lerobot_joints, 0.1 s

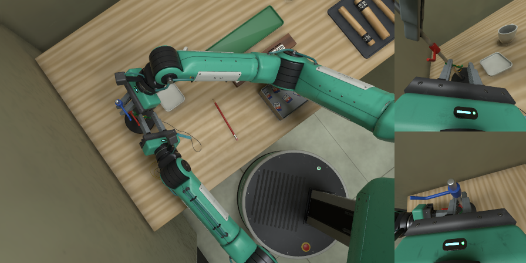R joints 48 27 -26 81 -121 69 -21, 797 -213 217, 57 51 -64, 67 -74 0, 10. L joints 36 -12 -35 65 34 -31 121, 741 -213 119, 63 -72 -30, -72 -39 -57, 38. Torso joints 678. Camera 552 -111 1014, 3 -10 -99, -98 -21 -1
{"right_j1.pos": 47.8, "right_j2.pos": 26.8, "right_j3.pos": -25.8, "right_j4.pos": 80.6, "right_j5.pos": -120.9, "right_j6.pos": 68.6, "right_j7.pos": -21.3, "right_grip.pos": 9, "left_j1.pos": 36.3, "left_j2.pos": -11.6, "left_j3.pos": -35.4, "left_j4.pos": 65.2, "left_j5.pos": 34.0, "left_j6.pos": -30.5, "left_j7.pos": 120.6, "left_grip.pos": 35, "t1.pos": 677.9}

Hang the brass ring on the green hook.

{"right_j1.pos": 47.9, "right_j2.pos": 26.7, "right_j3.pos": -25.7, "right_j4.pos": 80.4, "right_j5.pos": -120.6, "right_j6.pos": 68.7, "right_j7.pos": -21.3, "right_grip.pos": 1, "left_j1.pos": 35.5, "left_j2.pos": -11.1, "left_j3.pos": -35.1, "left_j4.pos": 67.1, "left_j5.pos": 33.3, "left_j6.pos": -31.6, "left_j7.pos": 121.2, "left_grip.pos": 35, "t1.pos": 677.9}
